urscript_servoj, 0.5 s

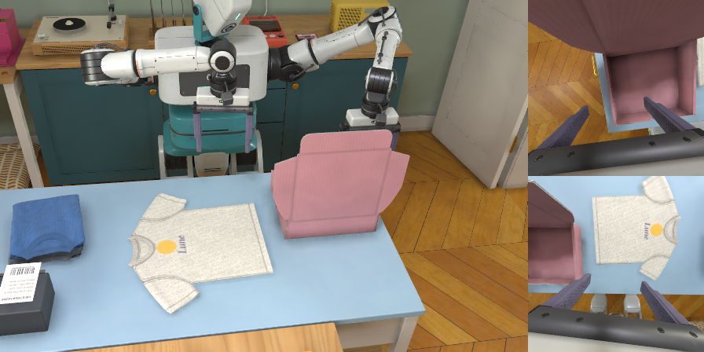R joints 118 13 -88 92 -62 97 -90, 380 0 966, 0 0 -100, -14 -99 0, 116. L joints -21 122 24 104 119 -83 25, 407 389 901, 0 0 -100, 0 -100 0, 128. Torso joints 208. Base. Camera 1535 -118 1788, -77 15 -62, 16 99 4
servoj([2.0641, 0.2249, -1.5310, 1.6108, -1.0813, 1.6917, -1.5790]) # right
rq_move(24) # right
servoj([-0.3666, 2.1321, 0.4233, 1.8154, 2.0777, -1.4479, 0.4337]) # left
rq_move(0) # left
set_torso([0.208])
set_base([0.000, 0.000, 0.0000])

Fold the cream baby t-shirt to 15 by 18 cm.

servoj([2.0652, 0.3894, -1.5902, 1.6908, -1.0956, 1.6765, -1.3374]) # right
rq_move(52) # right
set_base([0.000, 0.000, -0.0001])
